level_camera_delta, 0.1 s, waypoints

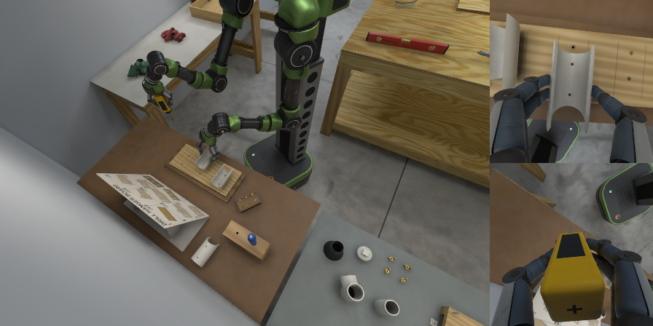R -502 814 852, 1 100 1, 99 -1 11, 35, tips 0 -26 144, 12 27 146, -12 27 146. L -306 987 637, -23 91 -35, -84 -1 54, 54, tips 0 35 145, 12 -37 147, -12 -36 147. Base. Camera 1907, -10 86 51, 99 11 0

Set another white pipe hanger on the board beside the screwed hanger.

R500499500500500500486t500531487i500469487m500472490 L485507477500500500486t500488498i500510499m500509499
